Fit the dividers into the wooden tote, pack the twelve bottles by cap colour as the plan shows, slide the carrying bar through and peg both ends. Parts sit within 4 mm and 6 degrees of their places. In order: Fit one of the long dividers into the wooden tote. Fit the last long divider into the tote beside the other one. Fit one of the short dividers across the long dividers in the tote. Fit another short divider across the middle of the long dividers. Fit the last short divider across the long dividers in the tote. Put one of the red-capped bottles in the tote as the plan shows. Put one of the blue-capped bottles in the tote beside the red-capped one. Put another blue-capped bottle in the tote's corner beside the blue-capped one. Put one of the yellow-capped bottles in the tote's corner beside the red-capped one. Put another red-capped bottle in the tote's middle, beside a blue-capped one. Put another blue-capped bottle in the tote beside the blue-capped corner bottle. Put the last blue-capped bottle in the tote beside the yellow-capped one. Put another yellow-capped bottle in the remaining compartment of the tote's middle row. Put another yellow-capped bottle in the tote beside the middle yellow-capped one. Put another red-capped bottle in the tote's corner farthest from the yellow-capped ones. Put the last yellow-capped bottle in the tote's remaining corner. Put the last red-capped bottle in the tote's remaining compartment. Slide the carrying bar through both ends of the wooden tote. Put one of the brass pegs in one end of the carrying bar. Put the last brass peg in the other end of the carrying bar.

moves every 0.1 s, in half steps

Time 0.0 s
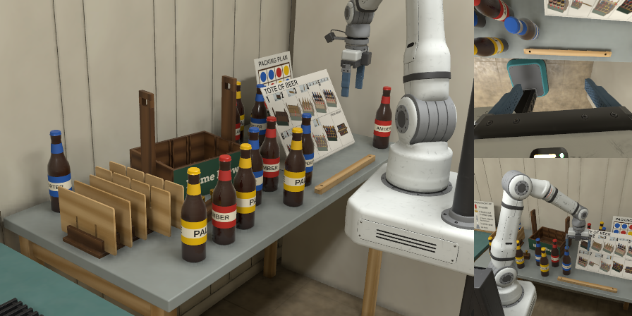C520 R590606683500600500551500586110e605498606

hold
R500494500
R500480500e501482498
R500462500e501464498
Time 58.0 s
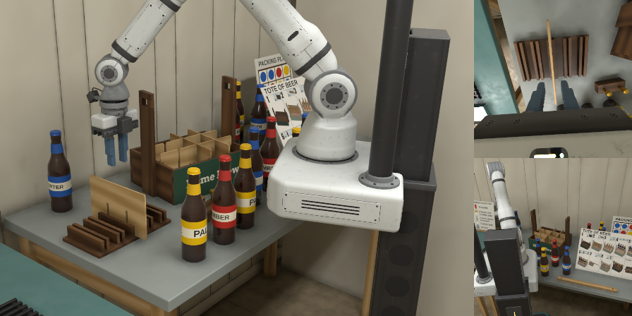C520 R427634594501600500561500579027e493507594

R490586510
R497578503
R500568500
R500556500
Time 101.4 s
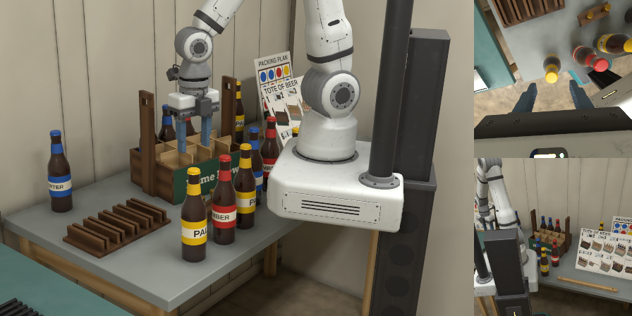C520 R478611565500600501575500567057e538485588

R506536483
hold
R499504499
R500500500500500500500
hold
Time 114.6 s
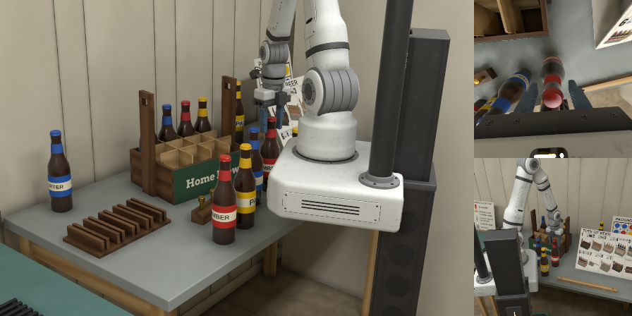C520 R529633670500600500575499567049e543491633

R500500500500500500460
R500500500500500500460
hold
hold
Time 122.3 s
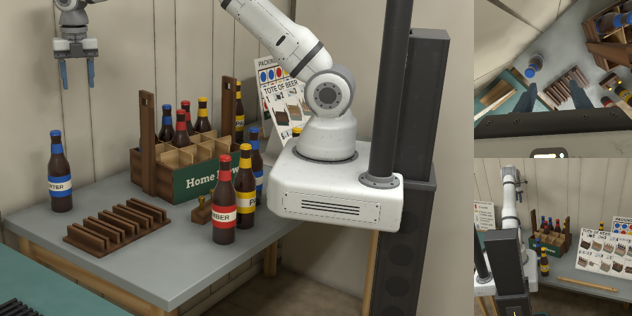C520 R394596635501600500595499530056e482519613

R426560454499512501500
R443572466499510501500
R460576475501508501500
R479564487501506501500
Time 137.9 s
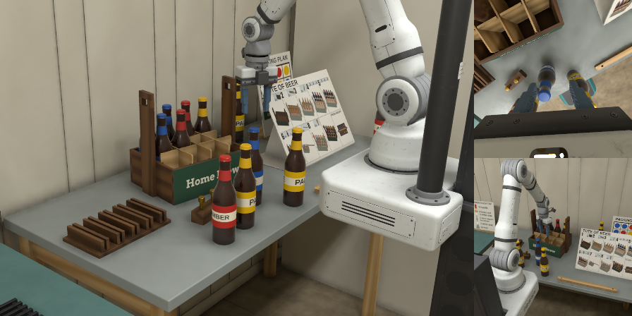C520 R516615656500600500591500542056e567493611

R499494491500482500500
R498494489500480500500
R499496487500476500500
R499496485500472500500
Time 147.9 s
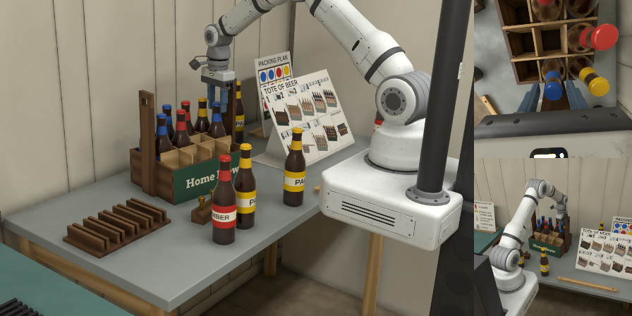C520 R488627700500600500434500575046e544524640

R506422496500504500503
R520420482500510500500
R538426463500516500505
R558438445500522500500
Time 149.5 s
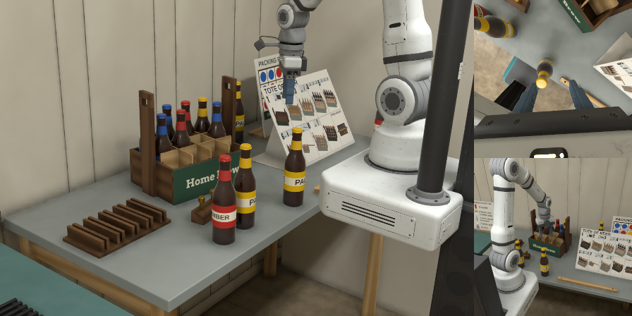C520 R540606650499600500497500600056e585485599

R550546453499518497500
R531548471498512499500
R514540486500508500500
R504522495
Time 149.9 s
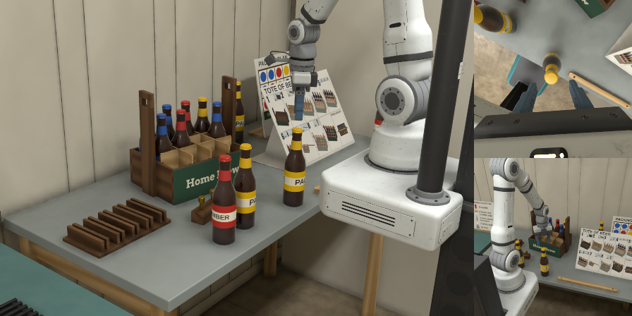C520 R546615645500600500506500600056e585485599

R501508498
hold
hold
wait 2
R499500502
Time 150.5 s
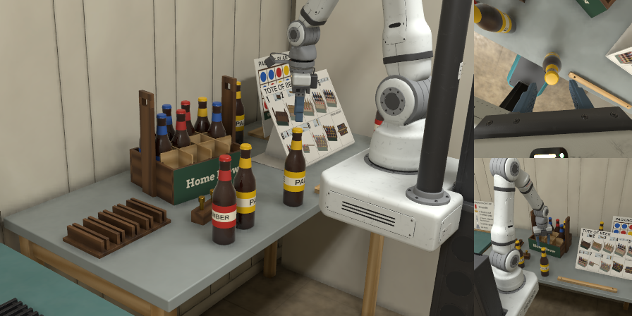C520 R546616645500600500506500600056e585486600

hold
hold
hold
R499514497
R500530496
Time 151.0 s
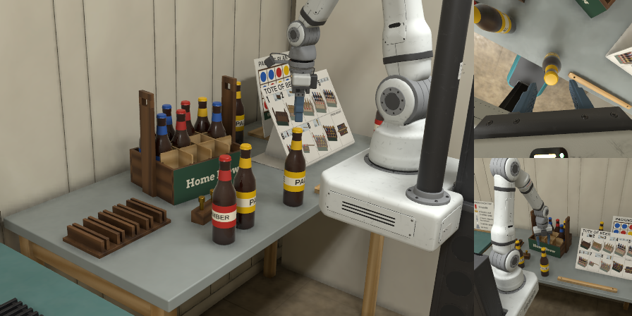C520 R546616645500600500506500600056e584486600

R500544496
R501550498
R501552498
R501550498
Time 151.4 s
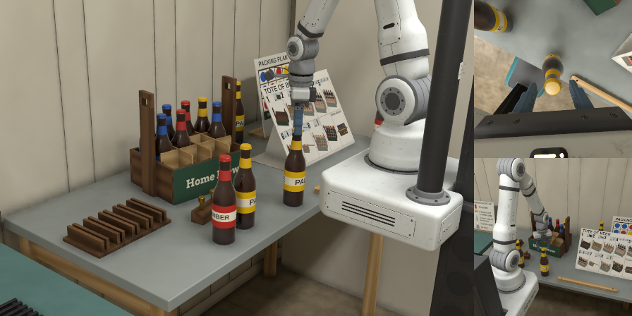C520 R546625644500600500506500600056e577489607

R500542500
R500532500
R500518500
hold
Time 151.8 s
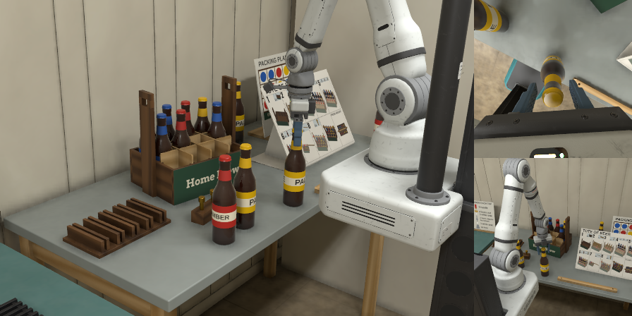C520 R545633644500600500506500600056e573492613

hold
R500500500500500500460
R500500500500500500460
R500500500500500500460
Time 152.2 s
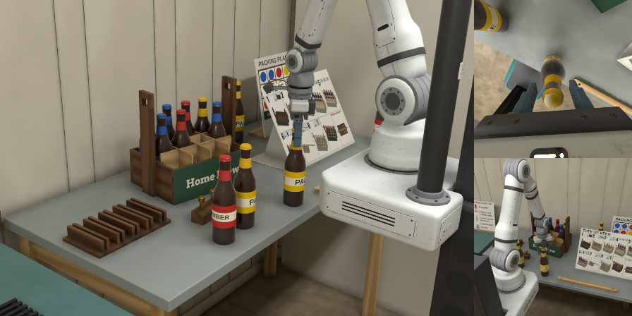C520 R545634644500600500506500600055e573492613

hold
R500500500500500500460
R500500500500500500463
hold
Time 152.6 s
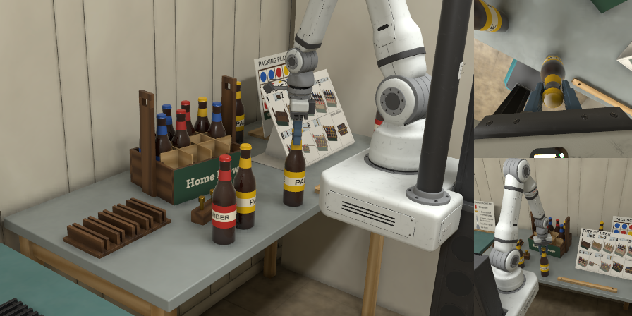C520 R545633644500600500506500600031e573492613

hold
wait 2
R500480500500502500500
R498458499500504500500
R491432501500508500500
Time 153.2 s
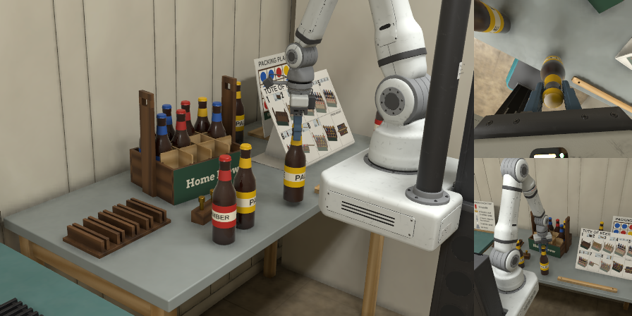C520 R545628644501600500507500600031e575490610

R480412501500510500500
R463404503502516501500
R445404504501518503500
R430412509501522503500
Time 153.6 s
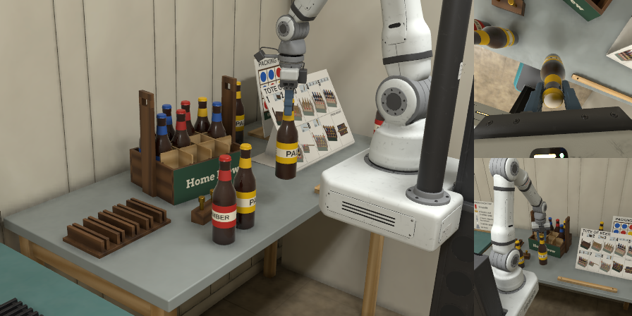C520 R537610645500600499519501598031e583486599

R421420516501522503500
R414430522502524501500
R411436525502526501500
R408442533502526501500
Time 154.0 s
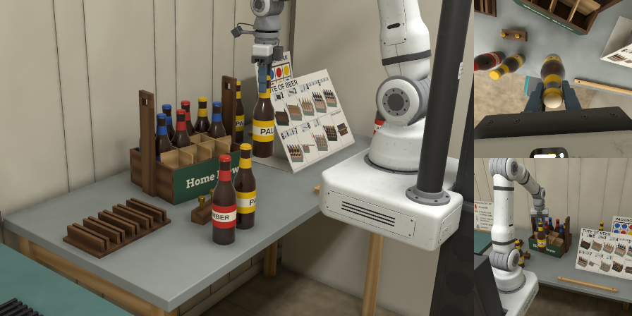C520 R519596649501600500536500593031e580486599

R408448539501526503500
R409454546501526503500
R409460551501526503500
R411464558499526502500
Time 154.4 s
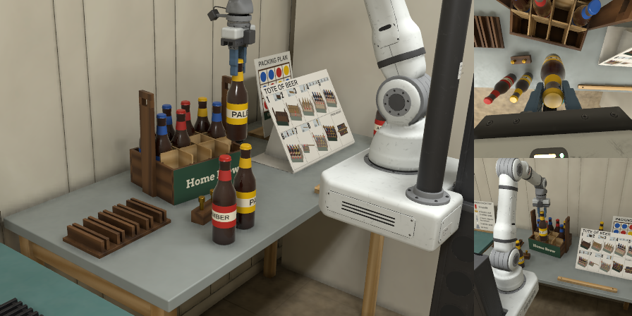C520 R501587659500600500553500585031e569491606

R415470564499526502500
R419476571502524501500
R423482577502522501500
R428492581502522501500
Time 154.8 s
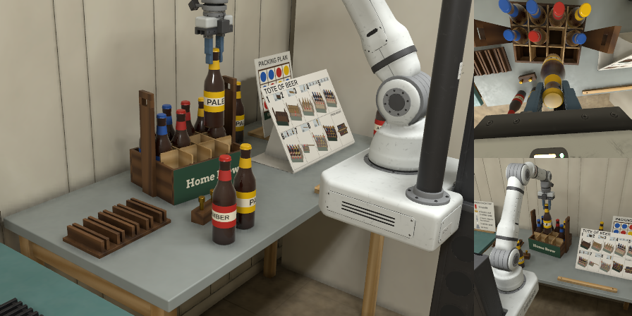C520 R486583672501600499565500576031e556500616

R435506584501520503500
R450524573501516503500
R466538555501512503500
R484542530502508501500
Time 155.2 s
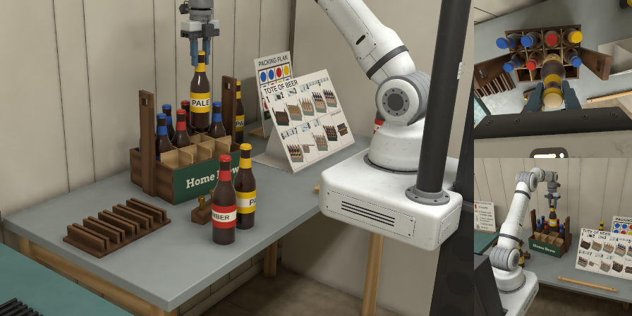C520 R475589688500600500574500567031e545513628

R496536511
R502518501
hold
hold
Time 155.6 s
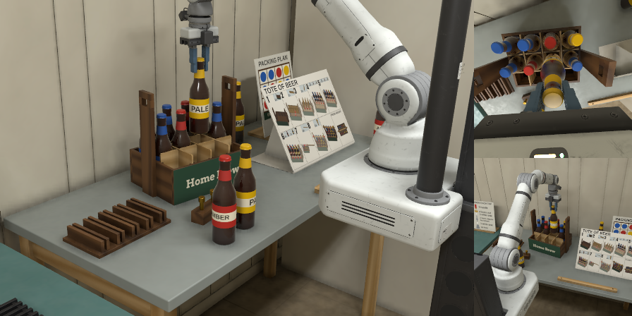C520 R474594688500600500575500567031e544515629

R501496498
hold
hold
hold
R503494497
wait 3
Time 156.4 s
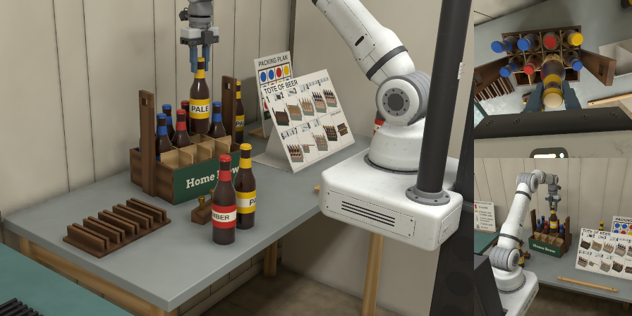C520 R475593688500600500575500567031e544515629

hold
R501512498
R499526497
R499534497
R501530498
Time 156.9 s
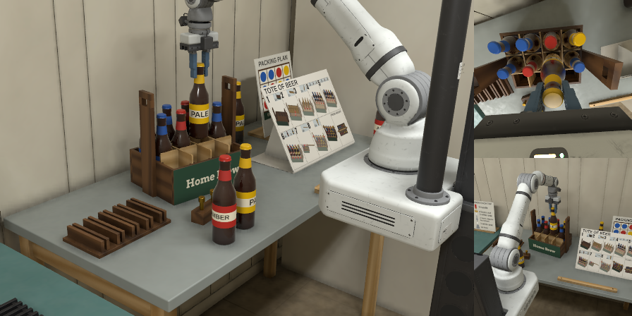C520 R474598688500600500575500567031e543516629

R503532499
R503536499
R501550498
R501566498
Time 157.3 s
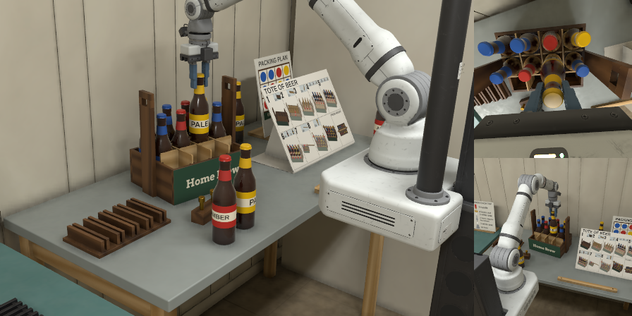C520 R474607688499600500575500567031e542518631

R501576498
R500574500
R503570499
R503560499
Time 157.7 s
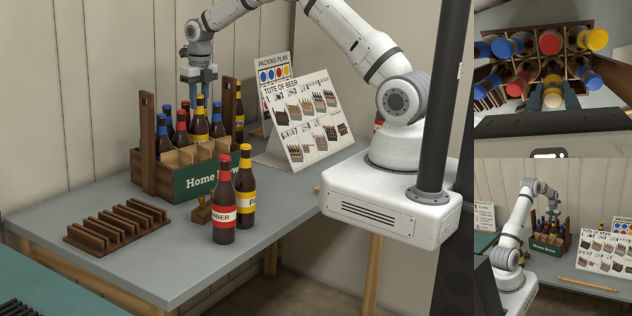C520 R474623688499600500575500567031e538524633

R503544499
R501528498
R501512498
R501502498
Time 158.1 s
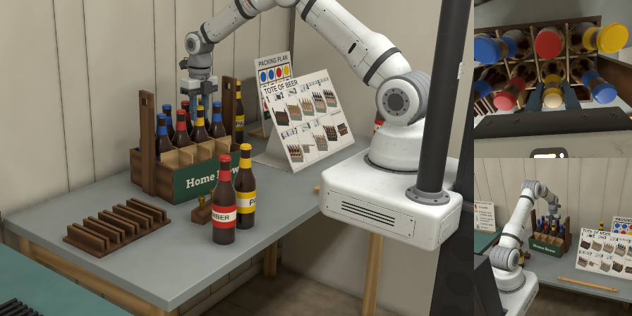C520 R474631688500600500575500567031e536527635

hold
hold
R503502499498502499515
hold
hold
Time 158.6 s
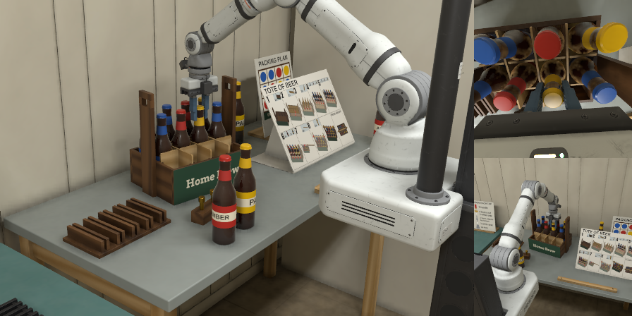C520 R474631688500600500575500566035e536527635

hold
hold
hold
R500488500
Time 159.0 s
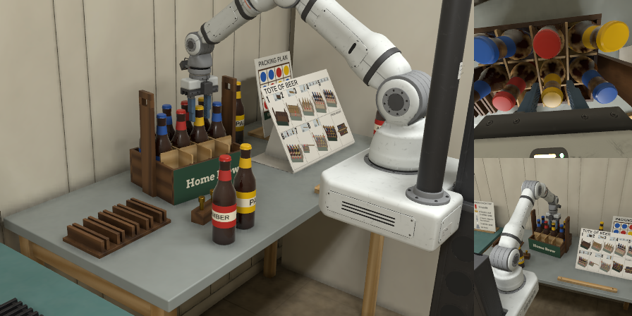C520 R474631688500600500575500566046e536527635

R500468500
R500448500
R500440500
R504444489
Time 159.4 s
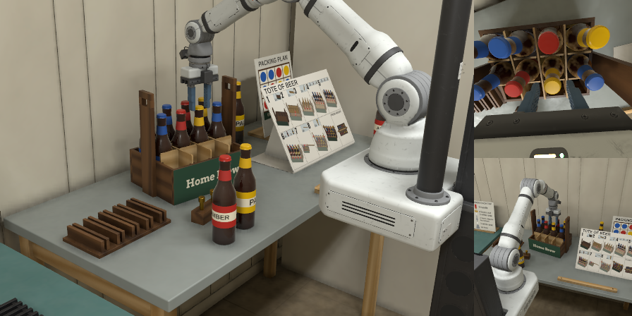C520 R474621688500600500575500566046e538524634

R512454470
R524464445500500500503
R535470421
R541476406500498500506
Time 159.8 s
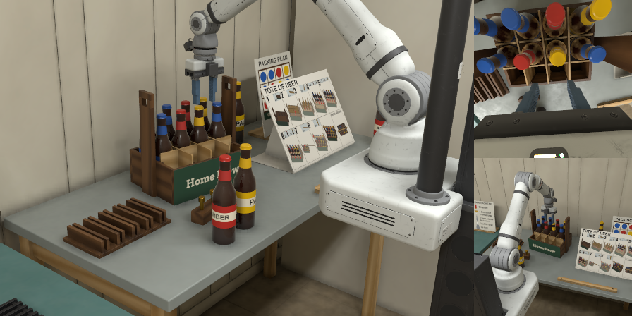C520 R479614678499600500575500566049e543513626

R544482397
R545486395501500498503
R545490395
R546492393
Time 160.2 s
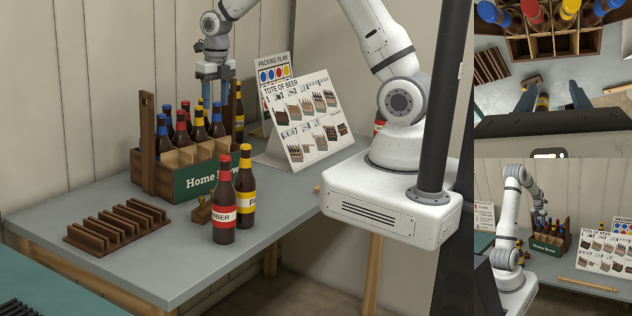C520 R487612657500600501575500566055e552501613

R548494394498500499500
R547494396
R545496395
R543500394
